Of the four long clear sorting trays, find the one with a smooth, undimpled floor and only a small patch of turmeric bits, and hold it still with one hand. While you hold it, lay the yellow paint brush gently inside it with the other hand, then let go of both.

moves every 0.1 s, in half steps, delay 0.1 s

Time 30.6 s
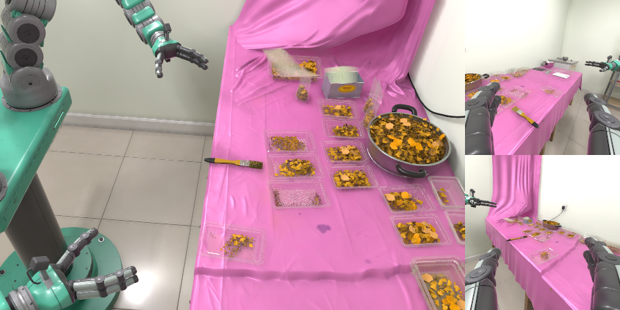C544 R448673358574507567567483428126t500425646i512574647m488574647e364615320 L469667516551507414414497448126t500575645i512426647m488426647e402610594

hold
Rt500498499i500503499m500503499
Rt500490494i500510495m500510495
Rt500481487i500520488m500520488
Rt500477483i500525484m500525484
Rt500481485i500521486m500521486
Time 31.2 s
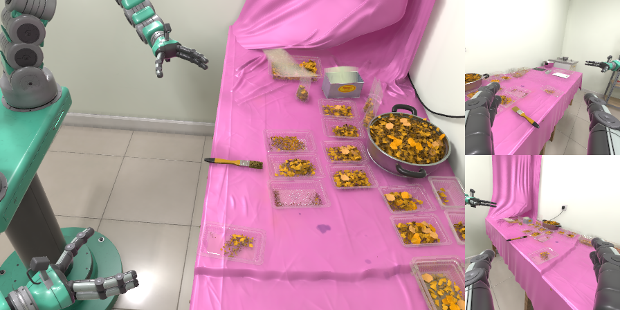C544 R448673358574507567567483428126t500413638i512586640m488586640e364615320 L469667516551507414414497448126t500575645i512426647m488426647e402610594

Ri500512491m500512491
hold
hold
R502502501 L501502498t500499500i500501500m500501500
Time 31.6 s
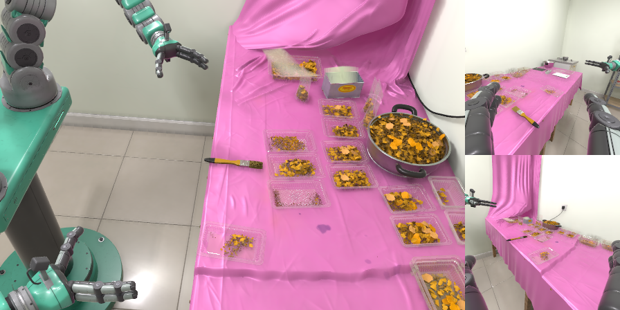C544 R448673358574507567567483428126t500398626i512602629m488602629e364615320 L469667516551507414414497448126t500575645i512426647m488426647e402610594

R514506505501498502500 L513508488504496501500t500494500i500506500m500506500
R529512509499494502500 L527516476509490502500t500488500i500512500m500512500
R545518513497490505500 L538524465513484503500t500488500i500512500m500512500
R556522516495488505500 L546532461518480506500t500490500i500511500m500511500
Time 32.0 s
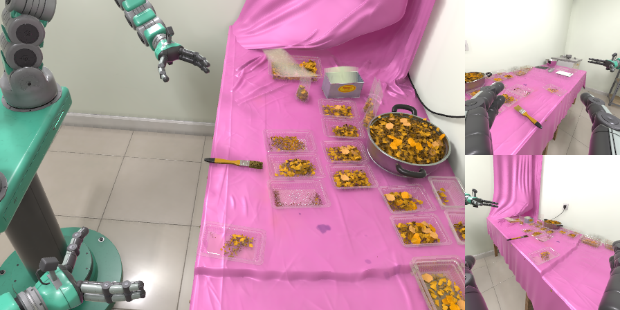C544 R453675359571509570571484431126t500398626i512602629m488602629e371616320 L474670512556511418418499443111t500565646i512437647m488437647e403613592

R568528522496484507500 L549534456522476507500t500493500i500511500m500511500e491534480
R573530526496482507500 L547532457523474509500t500495500i500511500m500511500e488542476
R564528525496484507500 L534528462521478509500t500495500i500511500m500511500e487546481
R551524522496488507500 L525522471517482510500t500494500i500511500m500511500e496530478
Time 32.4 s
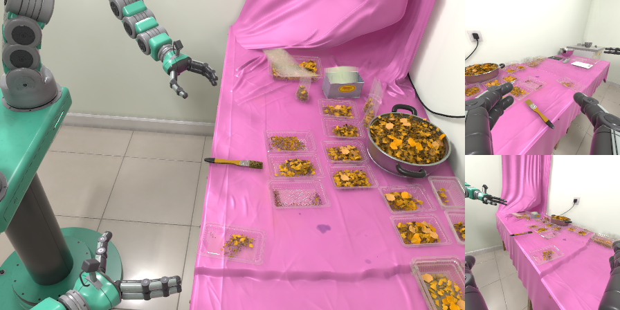C544 R467681364561515578580486441126t500398626i512602629m488602629e392619322 L484677504568525431428505431091t500557646i512449647m488449647e401622589

R543520516495488505500 L518516473513486509500t500493500i500511500m500511500e519490462
R543518514495488505500 L518518473513488509500t500492500i500511500m500511500
R541522516495488505500 L521518478512486507500t500491500i500512500m500512500
R542522518495488505500 L524520481512484507500t500491500i500512500m500512500
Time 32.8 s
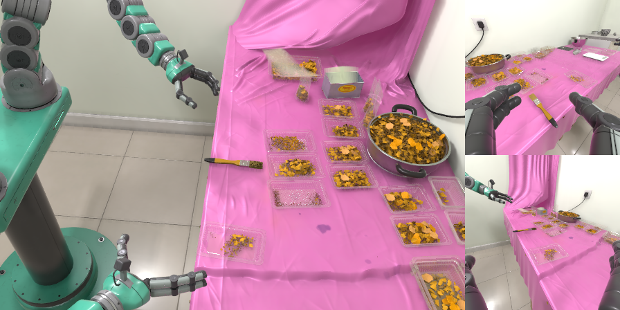C544 R476686367552520583585488449126t500398626i512602629m488602629e405621324 L488681499572535440434507425070t500549646i512462647m488462647e408614577

R542522518495486505500 L526520481512484507500t500491500i500511500m500511500
R549526522494484508500 L529526476515482511500t500492500i500505500m500505500
R562534525492480508500 L536532470518476514500t500490500i500505500m500505500
R563540529492480508500 L536532470516476512500t500488500
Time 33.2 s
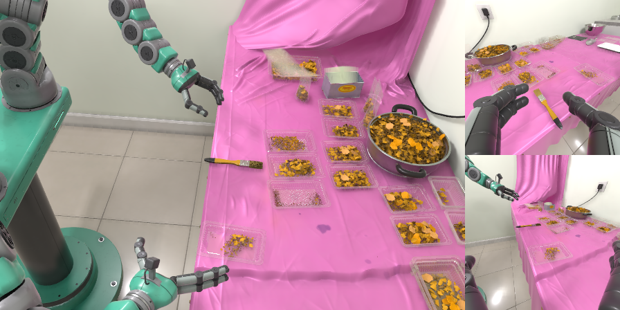C544 R486691371540526588592491461126t500398626i512602629m488602629e420626328 L494687495576546454444510418050t500538646i512471647m488471647e419602553

R552534526491484506500 L530526474513480509500t500497499i500504499m500504499
R541528522493488504500 L526522479511482510500t500489497i500510497m500510497
R537526521495490503500 L524520481511482510500t500496500i500500499m500500499e514476362
R531522517496492501500 L521518484508484508500t500491498i500504499m500504499e505482346
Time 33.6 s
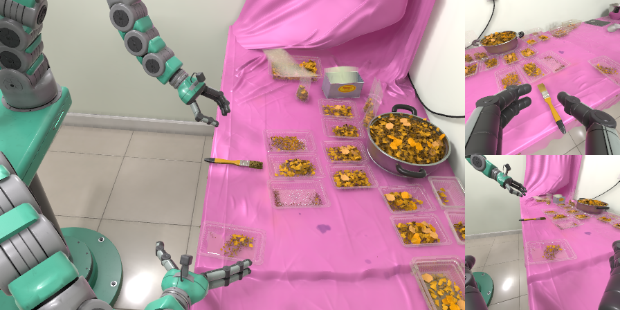C544 R495698377528532590596493473126t500398626i512602629m488602629e433633332 L500692490577555468454514413033t500528644i512478645m488478645e424597528

R526518514496494501500 L517516485508488506500t500500501i500495501m500495501e496494342
R520520513497494503500 L515518486506490507500e489510356
R520520513497494503500 L515518486506490507500i500496501m500496501e485522370
R520518513496494501500 L515518486506490507500e486528392
